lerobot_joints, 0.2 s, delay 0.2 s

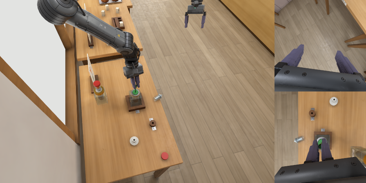R joints 27 89 -78 123 -31 -45 -32, 281 -468 207, 28 -25 -93, -68 -74 0, 13. L joints 69 41 -90 109 -53 -21 -130, 467 69 297, 24 -39 -89, -96 6 -28, 94. Torso joints 652. Base. Camera 485 -956 944, -21 51 -83, 92 39 1
{"right_j1.pos": 26.6, "right_j2.pos": 89.3, "right_j3.pos": -77.7, "right_j4.pos": 123.1, "right_j5.pos": -31.2, "right_j6.pos": -45.1, "right_j7.pos": -32.2, "right_grip.pos": 14, "left_j1.pos": 69.4, "left_j2.pos": 40.7, "left_j3.pos": -90.3, "left_j4.pos": 108.9, "left_j5.pos": -53.1, "left_j6.pos": -20.7, "left_j7.pos": -129.8, "left_grip.pos": 100, "t1.pos": 651.6, "forward.pos": 0.0, "left.pos": 0.0, "turn_left.pos": 0.0}

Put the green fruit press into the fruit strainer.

{"right_j1.pos": 26.2, "right_j2.pos": 88.8, "right_j3.pos": -78.0, "right_j4.pos": 122.4, "right_j5.pos": -30.4, "right_j6.pos": -45.1, "right_j7.pos": -32.9, "right_grip.pos": 0, "left_j1.pos": 69.4, "left_j2.pos": 40.7, "left_j3.pos": -90.3, "left_j4.pos": 108.9, "left_j5.pos": -53.1, "left_j6.pos": -20.7, "left_j7.pos": -129.8, "left_grip.pos": 100, "t1.pos": 651.6, "forward.pos": 0.1, "left.pos": -0.1, "turn_left.pos": 0.0}
